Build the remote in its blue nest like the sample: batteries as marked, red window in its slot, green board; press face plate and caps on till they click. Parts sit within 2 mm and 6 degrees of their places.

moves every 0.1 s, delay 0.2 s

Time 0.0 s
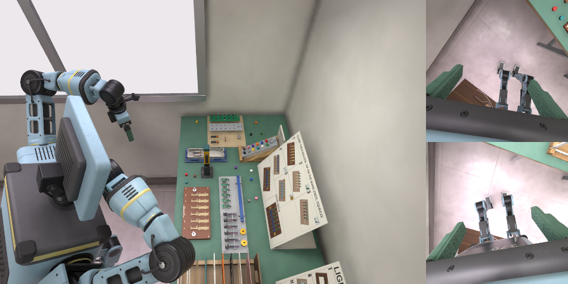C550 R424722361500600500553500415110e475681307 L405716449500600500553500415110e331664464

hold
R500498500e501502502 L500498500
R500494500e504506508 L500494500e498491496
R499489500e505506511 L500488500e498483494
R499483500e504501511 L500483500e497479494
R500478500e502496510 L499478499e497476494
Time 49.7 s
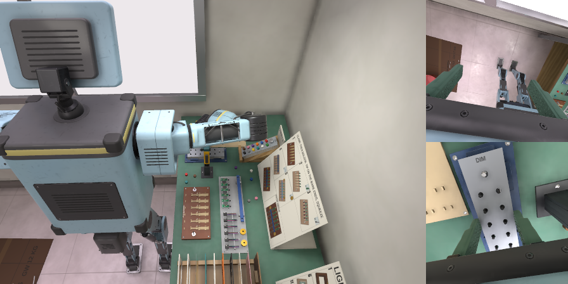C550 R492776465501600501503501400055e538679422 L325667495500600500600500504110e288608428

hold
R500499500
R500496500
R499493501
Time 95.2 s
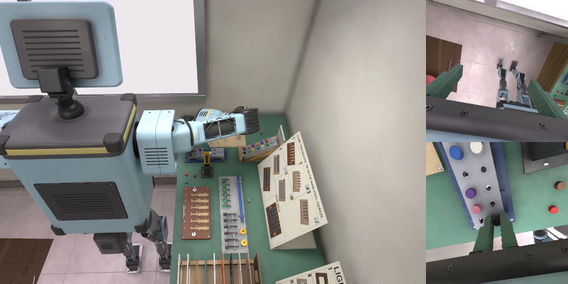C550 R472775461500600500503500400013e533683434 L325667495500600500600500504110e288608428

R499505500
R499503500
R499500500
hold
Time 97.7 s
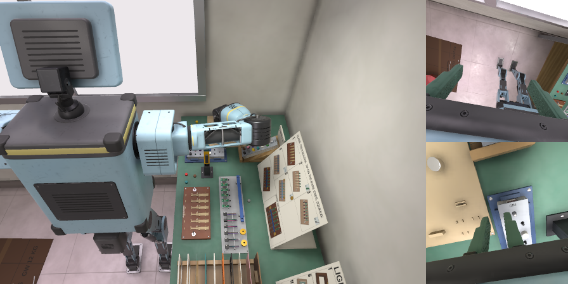C550 R519769473500600499503499400024e541674412 L325668495500600500600500504110e288608428

R520500451e502491453
R513501447
R512501446
R512501445
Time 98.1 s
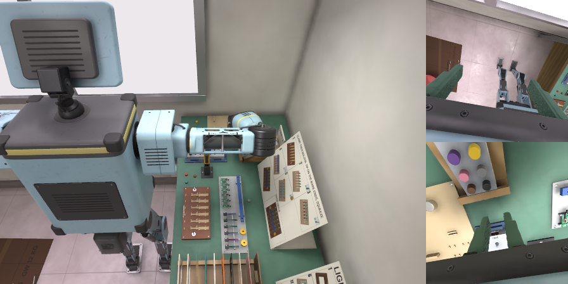C550 R529769457500600500503500400024e542670392 L325667494500600500600500504110e288608428

R512500446e489488454
R512500446
R512500446
R512501446e483484463
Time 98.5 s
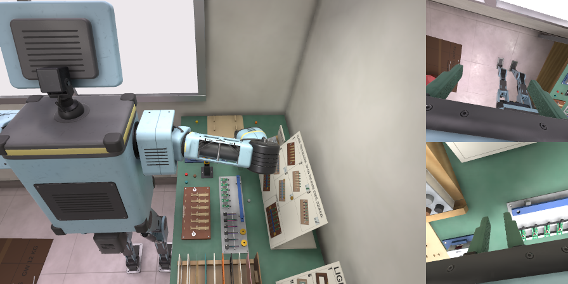C550 R534769433500600500503500400024e537664372 L325668495500600500600500504110e288608428

R512502448e482486466
R511505452e485489474
R509509459e489493482
R506512472e495499492
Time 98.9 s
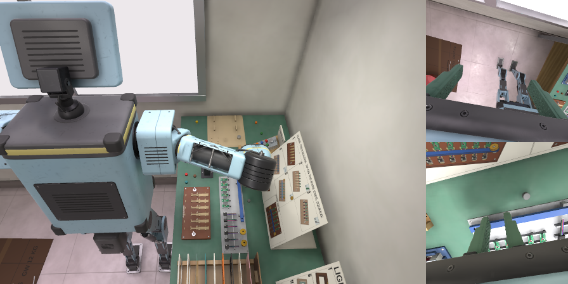C550 R540769410500600500503500400024e530658358 L325668495500600500600500504110e288608428

R504513486e500504500
R502508496
hold
hold
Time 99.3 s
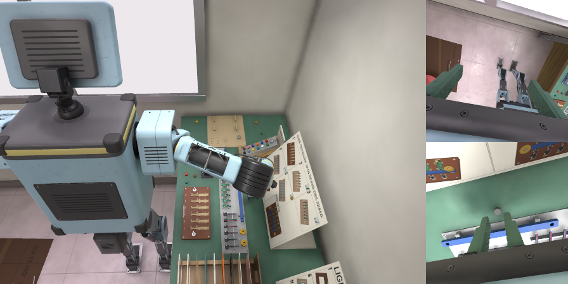C550 R542774400500600500503500400024e529658356 L325668495500600500600500504110e288608428

R499508500
R500516501500499500500
R501517501
R500514501
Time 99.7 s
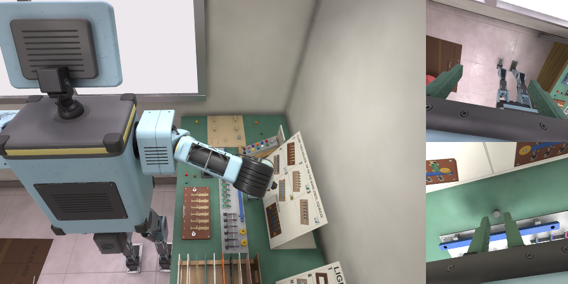C550 R542777400500600500503500400024e531660358 L325667494500600500600500504110e288608428

R500509500e502507502
R500505500
R500503500
R500503500
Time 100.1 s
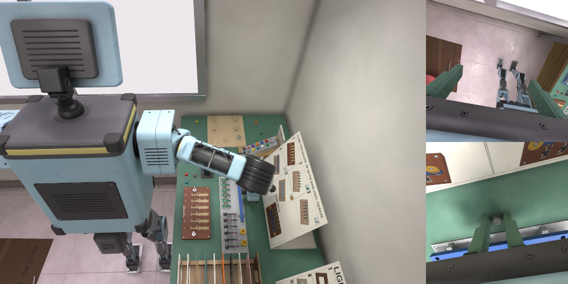C550 R542782400500600500503500400024e532663360 L325667495500600500600500504110e288608428

hold
hold
R500502500500500500476
hold
hold
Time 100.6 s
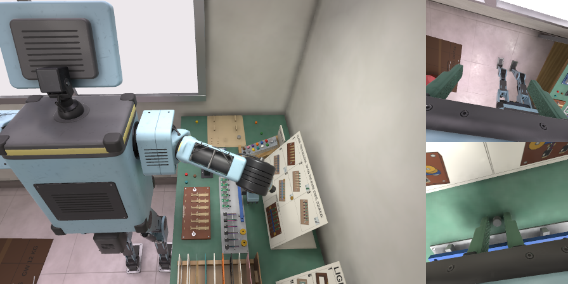C550 R542783400500600500503500400024e532664360 L325668495500600500600500504110e288608428

R501502500
hold
hold
hold
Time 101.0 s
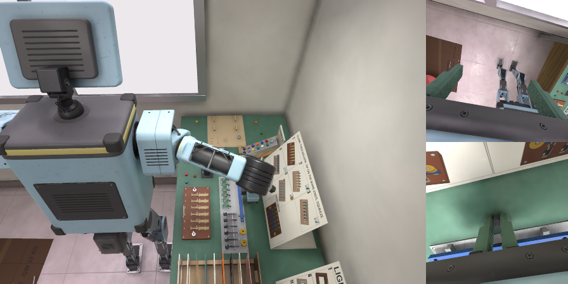C550 R542783400500600500503500400013e532663360 L325668495500600500600500504110e288608428

hold
R500493500
R500485501
R499473506
R497464513e492483490
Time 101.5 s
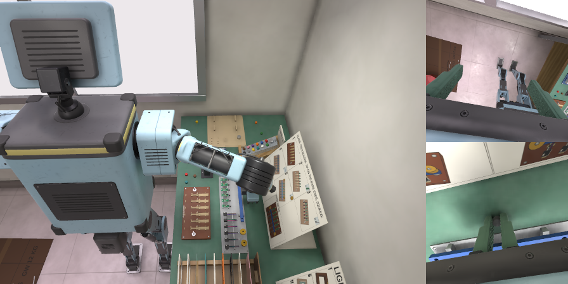C550 R542781400500600500503500400013e531661359 L325667495500600500600500504110e288608428

R495468529e499492500
R493478545e509502515
R493489554e516510528
R492497557e518515534
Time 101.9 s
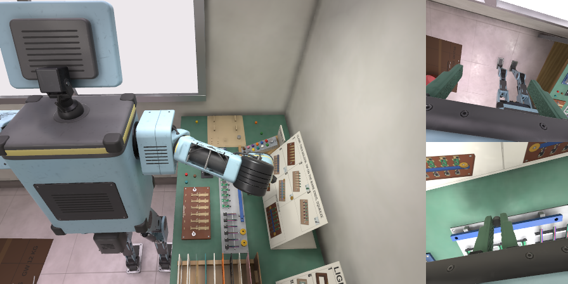C550 R541767409500600500503500400013e531657360 L325667494500600500600500504110e288608428

R492500557e518517539
R492499556e516516541
R492499556e514514544
R492500555e511515545
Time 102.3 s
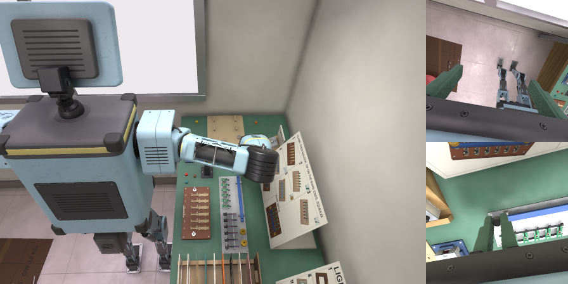C550 R537766434500600500504500400013e539664376 L325667495500600500600500504110e288608428

R491500556501501500500
R490500556
R484500552
R474500546
